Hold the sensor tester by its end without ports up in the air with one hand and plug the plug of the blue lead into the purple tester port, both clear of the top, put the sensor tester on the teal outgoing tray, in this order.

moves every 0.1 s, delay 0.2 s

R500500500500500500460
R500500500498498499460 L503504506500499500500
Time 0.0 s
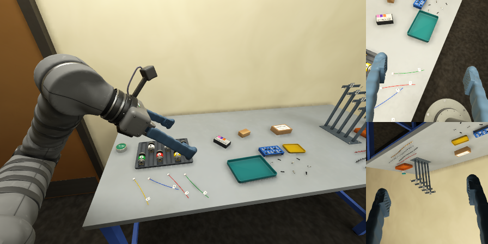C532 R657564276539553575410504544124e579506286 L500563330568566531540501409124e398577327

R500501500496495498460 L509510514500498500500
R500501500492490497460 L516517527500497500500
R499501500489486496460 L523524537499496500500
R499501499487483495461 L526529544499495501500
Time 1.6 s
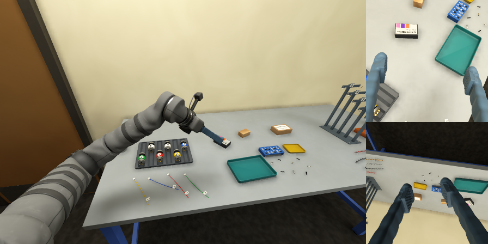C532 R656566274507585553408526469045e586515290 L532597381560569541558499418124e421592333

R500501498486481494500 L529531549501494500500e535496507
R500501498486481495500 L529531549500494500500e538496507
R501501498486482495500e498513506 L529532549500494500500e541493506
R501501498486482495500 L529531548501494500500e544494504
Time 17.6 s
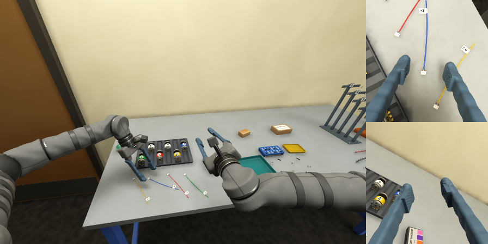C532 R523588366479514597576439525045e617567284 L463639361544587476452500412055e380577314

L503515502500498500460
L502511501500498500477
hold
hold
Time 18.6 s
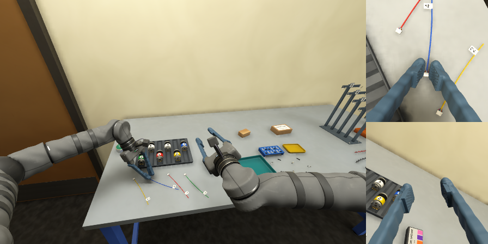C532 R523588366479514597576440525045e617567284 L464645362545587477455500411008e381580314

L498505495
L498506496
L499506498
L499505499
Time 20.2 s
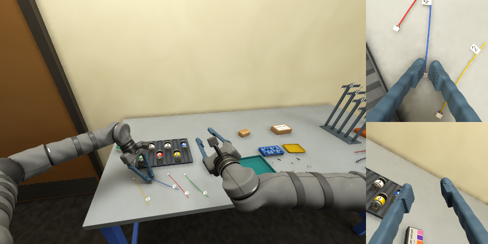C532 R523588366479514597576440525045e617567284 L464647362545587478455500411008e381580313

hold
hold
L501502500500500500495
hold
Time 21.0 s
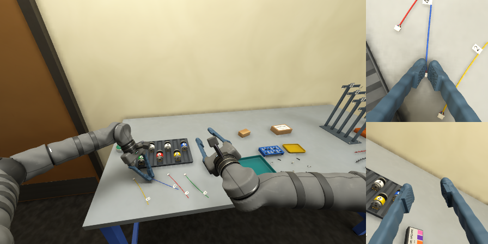C532 R523588366479514597576440525045e617567284 L464648362545587477455500411003e381581314

hold
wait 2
R500500501 L500494501
R499500502 L500486501
R499500502 L500473500
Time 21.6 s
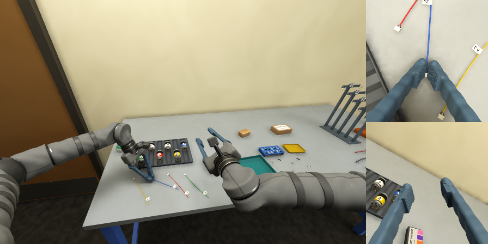C532 R523588366479514597576440525045e617567284 L464648362545586477455500411002e381581314

R499500502 L500465500
R500500502 L501461500500499500500
R500500502 L504460501500498500500
R500500502 L507461500499495501500
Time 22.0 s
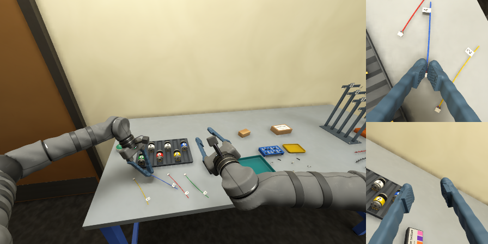C532 R523588367479514597576440525045e617567284 L464639362545587478455500410002e381578314

R499500502 L511463501499491501500
R499500502 L515464501499487501500
R499500502 L519465501500483501500
R500500502 L522465501500481501500
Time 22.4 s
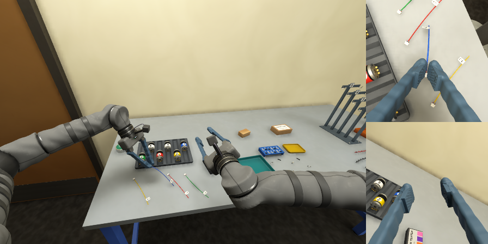C532 R523588367479514597576440525045e617567284 L467626363545587481462499407002e380574314

R500500502 L523467502500479501500
R500500502 L525466502500478501500
R500500502 L525467502499477501500
R499501502 L525466502500477501500
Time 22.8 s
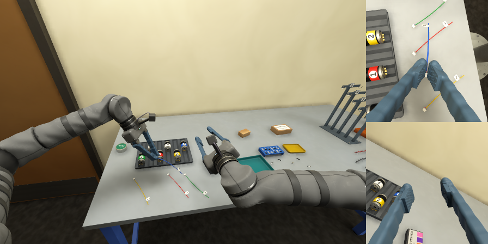C532 R523588368479514597576440525045e616567284 L474614363547588492484499401002e380572315

R499501502 L525467502500478501500
R499501502 L524467502500478501500
R500500502 L525467502500478501500
R500500502 L525467502500477501500
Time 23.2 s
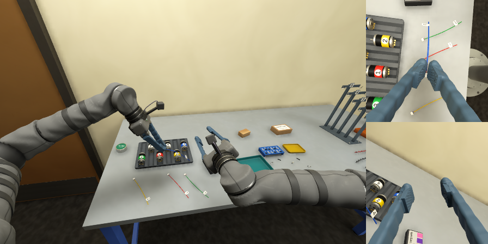C532 R522589369479514597576439525045e616567284 L483602364546589504512499401002e384569319

R499500502 L525467502500477501500
R499500502 L524467502499477502500
R499500502 L524467501499477502500
R500500502 L524467501500477502500
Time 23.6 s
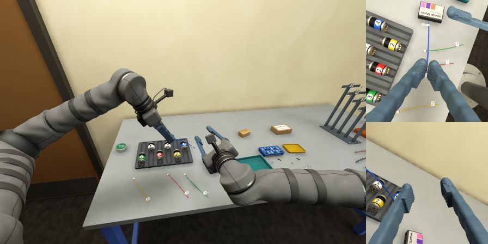C532 R522589370479514597576440525045e616567285 L491591364542589516538499408002e391566325

R500500502 L524468501500478502500
R500500502 L520472501500481501500
R500501502 L516478501500485501500
L510486501
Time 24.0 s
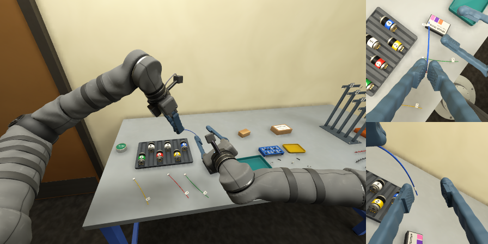C532 R522589370479514597576440525045e616567285 L500579365534590526561499421002e402558332

R499500501
L501498500500499500500
hold
R500500500 L500500500
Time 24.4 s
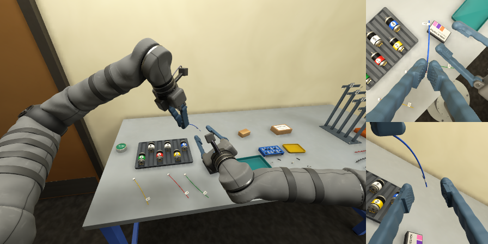C532 R522589371479514597576440525045e615567285 L503575365531591529569500428002e409553335

hold
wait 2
R499502505500500500471
R497503512e495496504
R494504519500499500500
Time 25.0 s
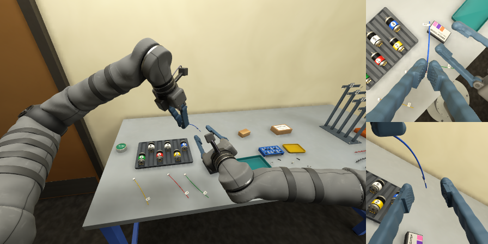C532 R522589371479514597576440525045e615567285 L503575365531591529569500428002e409553335

R493505523499499500500
R494505522
R495504520
R496502516
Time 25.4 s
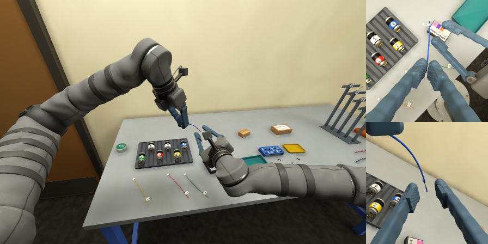C532 R521590376478514597575440526017e613566287 L503575365531591529569500428002e409553335

R496502512
hold
hold
hold
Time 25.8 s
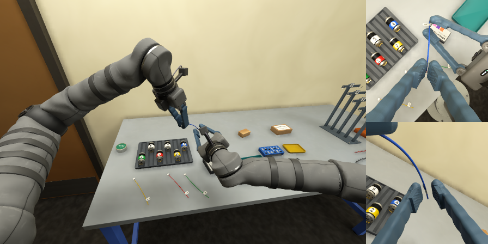C532 R519591382478514596575440526016e610566289 L503575365531591529569500428002e409553335

hold
R500500500500499500484
hold
hold
hold
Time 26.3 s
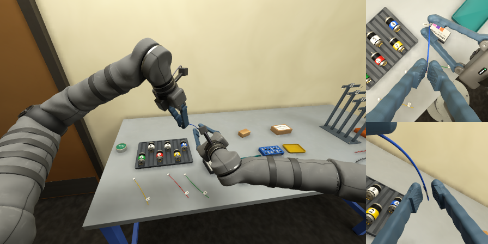C532 R519591383477514596575440527016e609566289 L503575365531591529569500428002e409553335

hold
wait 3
L500500500500499500540
L500500500500499500540
L500500500500500500540
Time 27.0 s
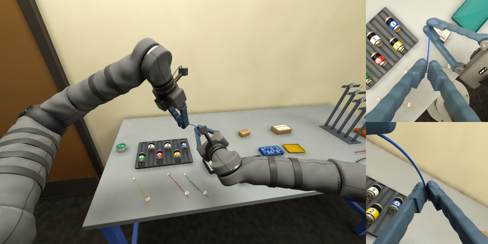C532 R519591383477514596575440527000e610566289 L503575365531591529569500428002e409553335

L500500500500500500540
L500500500500500500540
L500500500500500500529
hold
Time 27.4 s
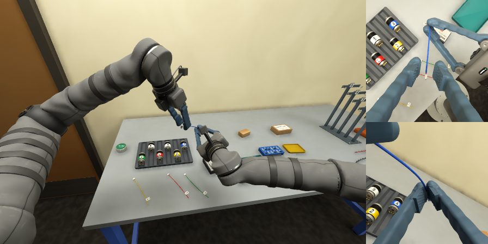C532 R519591383477514596575440527000e610566289 L503575365531591529570500428035e409553335

hold
L501500499500502500500
L504500496500506500500
R500500499500498500500 L507501493500512501500
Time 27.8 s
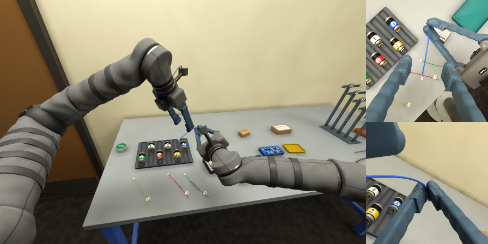C532 R519591383477514596575440527000e610566289 L503575365531591529570500428050e409553335

R500499498501497499500 L509502489500518501500
R500499497501496499500 L511502487500521501500
R499499496501494500500e508493495 L512502486500523501500
R499499495501492500500 L512502486500523501500
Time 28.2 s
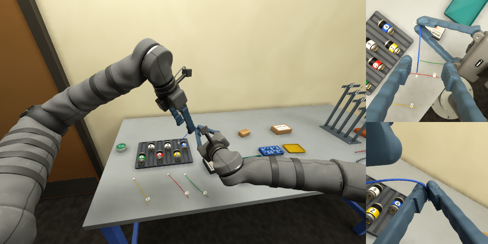C532 R519591383475514596574439528000e610566289 L505575362534591525558501418050e409553335

R500499494501490500500 L512503486500524501500
R500499493501489500500 L512503486500523500500
R499498492502486500500 L512503486500523500500
R499497490503484500500 L512502486500523501500e510504504
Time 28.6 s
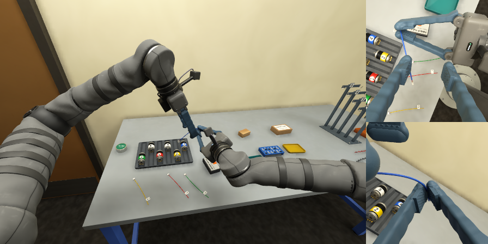C532 R519591381466513593571439534000e614564287 L509576357538591515533502406050e410554336

R499497488503482500500 L512502486500524501500
R499497487503480500500 L512502485500524501500
R499497486503479499500 L512502486500523501500
R499497485503477499500 L512502485500523501500
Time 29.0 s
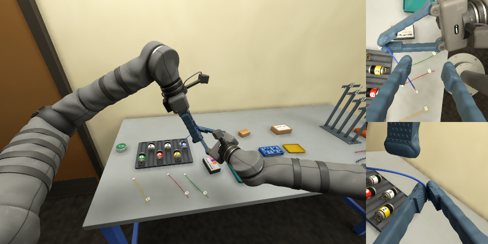C532 R518590377450510586564437545000e620563281 L513577352540592504505502400050e413555337

R499497484503477499500 L512502486500523501500
R499497483503476499500 L511502486500523501500
R500498483503476499500 L511502486500523501500
R501499484504477500500 L511502486500523501500
